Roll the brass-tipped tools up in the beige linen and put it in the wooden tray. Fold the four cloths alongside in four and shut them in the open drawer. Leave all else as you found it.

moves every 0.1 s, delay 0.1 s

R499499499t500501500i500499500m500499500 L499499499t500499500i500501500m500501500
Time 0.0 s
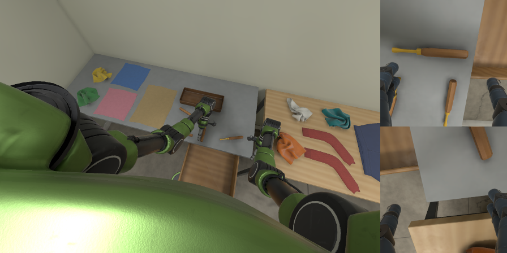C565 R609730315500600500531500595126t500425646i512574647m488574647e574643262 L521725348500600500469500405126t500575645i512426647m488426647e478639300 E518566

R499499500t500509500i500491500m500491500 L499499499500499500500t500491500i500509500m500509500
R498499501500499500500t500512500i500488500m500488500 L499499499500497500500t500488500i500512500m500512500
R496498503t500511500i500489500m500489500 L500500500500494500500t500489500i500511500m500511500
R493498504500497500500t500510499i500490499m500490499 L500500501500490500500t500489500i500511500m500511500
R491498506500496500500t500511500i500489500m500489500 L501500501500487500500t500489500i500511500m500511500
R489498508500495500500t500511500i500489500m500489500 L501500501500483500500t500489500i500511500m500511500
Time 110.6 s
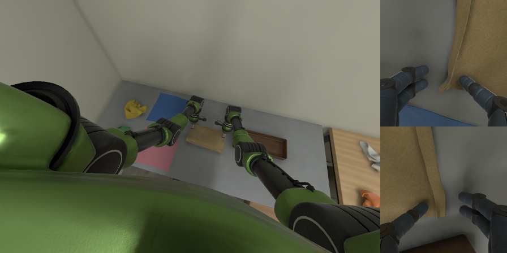C565 R564736351506598520530479593045t500468645i512530647m488531647e560635282 L510737369507598519470520407045t500532646i512470647m488469647e475637307 E518566

R504498511507500498500 L504497511507500498500
R504498511507500498500 L503497511507500498500
R504497510508500497500 L503497510507500498500
R503497508507500497500 L503497508507500498500
R502498506506500498500 L502497506
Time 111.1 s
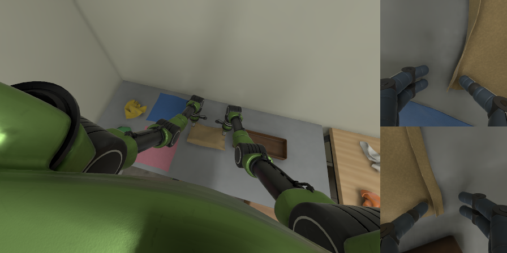C565 R566736356510595529529470591045t500468645i512530647m488531647e560636280 L512736374510595528471530409045t500532646i512470647m488469647e475637306 E518566

R501498504 L501498503504500499500
hold
L500499500
hold
R500499499
hold
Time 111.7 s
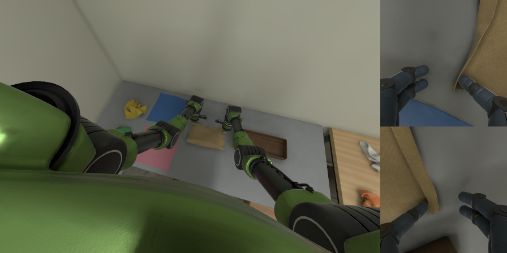C565 R566735358511594533529466589045t500468645i512530647m488531647e560637279 L512735375511594533471534411045t500532646i512470647m488469647e474638304 E518566

hold
R500496498 L499496498
R499492496 L499492497
R498487495 L498488495
R497485493 L497485494
R497484494 L497485494
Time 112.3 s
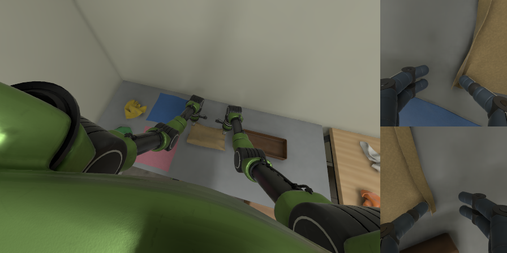C565 R566733357511594533529466589045t500468645i512530647m488531647e559638276 L512733374511594533471534411045t500532646i512470647m488469647e473640302 E518566

R498488494 L497487495
R499492496 L499491497
hold
R500498499
hold
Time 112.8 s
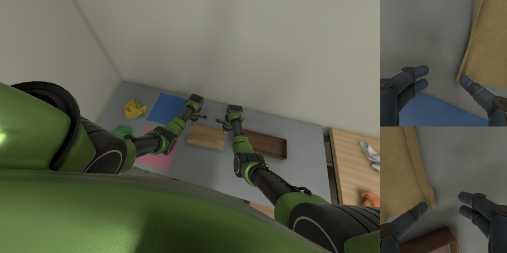C565 R565729356511594533529466589045t500468645i512530647m488531647e559641272 L511729373511594533471534411045t500532646i512470647m488469647e471642299 E518566

hold
hold
R497497497t500496500i500505500m500504500 L497498498499500500500
R495495496t500487500i500513500m500512500 L494496496
R489490492499500501500t500480500i500521500m500520500 L488491494499500500500
R484486489498500501500t500479500i500521500m500521500 L483487491498500501500
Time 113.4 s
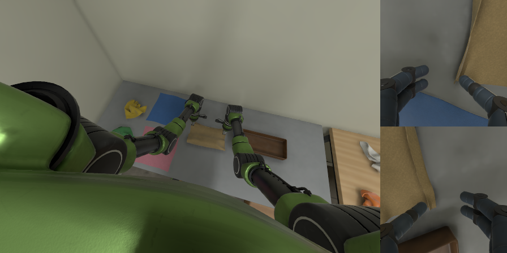C565 R565728355511594533529466589054t500464646i512535647m488535647e559641271 L510728373511594532471534410045t500532646i512470647m488469647e470642299 E518566

R477484484497499501500 L477484488497500501500
R473483481497499501500 L472483486497500501500
R470485479496499501500 L468485485497500501500
R469488478496499502500 L467487485497500501500
R468493477495499502500m500501500 L466492485497500501500
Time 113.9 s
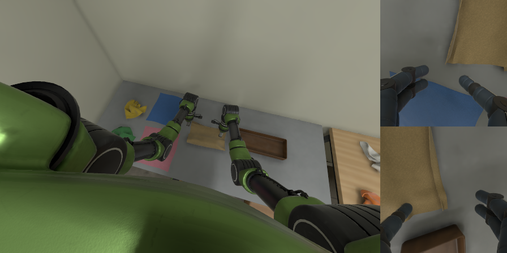C565 R556722350509595529528469591094t500443646i512555647m488555647e556644265 L501723369510595529471530409045t500532646i512470647m488469647e465645292 E518566

R468497477494499502500 L466496484
R469501477493499502500 L466499484
R469503476492498502500 L466499484
R469506476492498503500 L467499485
R470508476492498503500 L468499485
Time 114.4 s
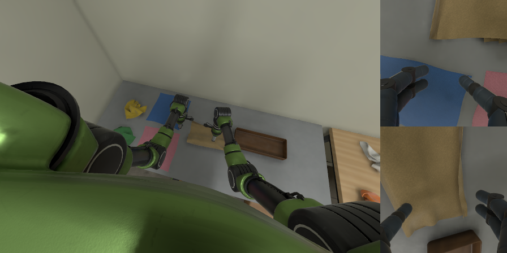C565 R542721340507598521528478594095t500443646i512555647m488556647e553645260 L487721363509596526470528409045t500532646i512470647m488469647e458648283 E518566

R472510478493499502500 L471499487
R476510481494499502500 L475500489
R483509486 L481500491
R488506490497499501500 L487500494500500501500
hold
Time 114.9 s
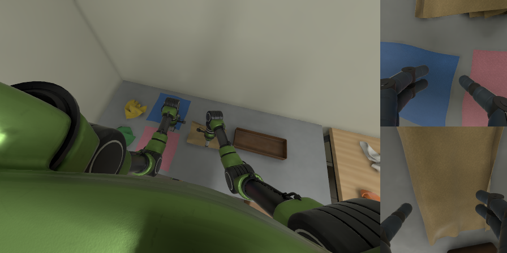C565 R531725332503599512526488596095t500443646i512555647m488556647e551646260 L475721358509596526470528409045t500532646i512470647m488469647e455650276 E518566

R498501497
R500500499500500501500
R500500499 L500499499
hold
hold
